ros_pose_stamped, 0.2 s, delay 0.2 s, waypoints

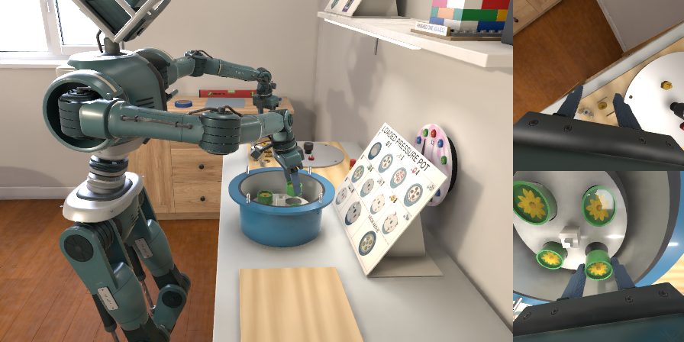R 516 51 108, 23 10 -97, -39 92 0, 45. L 377 726 105, 11 18 -98, 82 -57 -1, 56. Base. Camera 534 -1089 635, -10 91 -39, 99 12 1
right_pose: {position: {x: 0.5165, y: 0.0509, z: 0.1084}, orientation: {x: -0.198, y: 0.972, z: 0.024, w: 0.126}}
right_gripper: {position: 0.0447}
left_pose: {position: {x: 0.3767, y: 0.7258, z: 0.1045}, orientation: {x: -0.882, y: -0.459, z: -0.090, w: 0.054}}
left_gripper: {position: 0.0557}
base: {forward: 0.0000, left: 0.0000, turn_left: 0.000}

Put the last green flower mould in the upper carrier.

right_pose: {position: {x: 0.5178, y: 0.0495, z: 0.0921}, orientation: {x: -0.198, y: 0.972, z: 0.024, w: 0.126}}
right_gripper: {position: 0.0421}
left_pose: {position: {x: 0.3768, y: 0.7257, z: 0.1046}, orientation: {x: -0.885, y: -0.454, z: -0.088, w: 0.050}}
base: {forward: -0.0005, left: 0.0001, turn_left: 0.000}
